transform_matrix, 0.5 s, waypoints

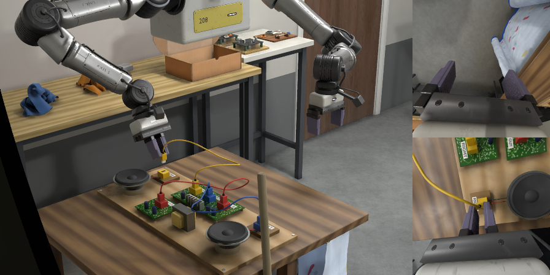R 306 -419 86, 52 -1 -86, -3 -100 -1, 14. L 517 28 106, 0 0 -100, 0 -100 0, 94. Base. Camera 1651 -1389 807, -71 60 -38, 65 76 -2
right matrix: 0.856 -0.025 0.516 0.306 -0.025 -1.000 -0.007 -0.419 0.516 -0.007 -0.856 0.086; gripper: 0.014
left matrix: 1.000 0.000 0.000 0.517 0.000 -1.000 -0.001 0.028 0.000 0.001 -1.000 0.106; gripper: 0.094
base: 0.000 0.000 0.000

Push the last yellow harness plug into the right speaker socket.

right matrix: 0.845 -0.020 0.535 0.306 -0.016 -1.000 -0.013 -0.420 0.535 0.003 -0.845 0.077; gripper: 0.000
left matrix: 1.000 0.000 0.000 0.518 0.000 -1.000 0.000 0.028 0.000 0.000 -1.000 0.106
